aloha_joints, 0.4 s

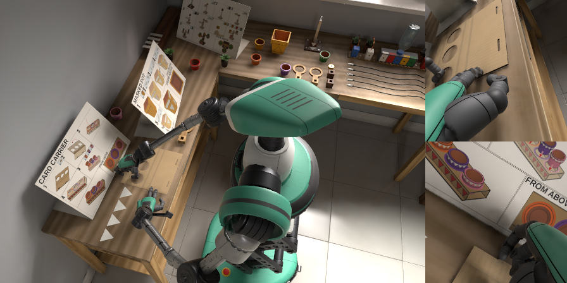R joints 53 13 -80 45 36 -29 56, 607 -60 756, 1 20 -98, 100 1 1, 22, tips 19 21 107, 17 71 108, 6 45 63, -10 44 56, -22 42 51. L joints 29 30 -54 78 68 -48 -50, 435 78 748, 1 2 -100, -30 95 2, 48, tips 52 -87 76, 27 -143 97, 6 -157 97, -10 -38 59, -21 -38 55. Torso joints 353. Base. Camera 46 567 2153, 13 -54 -83, -97 -23 0
[0.506, 0.527, -0.939, 1.356, 1.185, -0.840, -0.868, 0.50, 0.052, -0.087, 0.076, 0.027, -0.143, 0.097, 0.006, -0.157, 0.097, -0.010, -0.038, 0.059, -0.021, -0.038, 0.055, 0.923, 0.228, -1.390, 0.781, 0.623, -0.508, 0.984, 0.23, 0.019, 0.021, 0.107, 0.017, 0.071, 0.108, 0.006, 0.045, 0.063, -0.010, 0.044, 0.056, -0.022, 0.042, 0.051, 0.353, 0.000, 0.000, 0.000]

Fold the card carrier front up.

[0.511, 0.497, -0.953, 1.286, 1.179, -0.828, -0.893, 0.36, 0.052, -0.087, 0.076, 0.024, -0.138, 0.103, -0.001, -0.148, 0.107, -0.010, -0.038, 0.059, -0.020, -0.037, 0.054, 0.922, 0.221, -1.393, 0.761, 0.639, -0.497, 0.965, 0.07, 0.015, 0.038, 0.100, 0.020, 0.054, 0.100, 0.006, 0.045, 0.064, -0.010, 0.043, 0.057, -0.022, 0.042, 0.051, 0.352, 0.000, 0.000, -0.001]
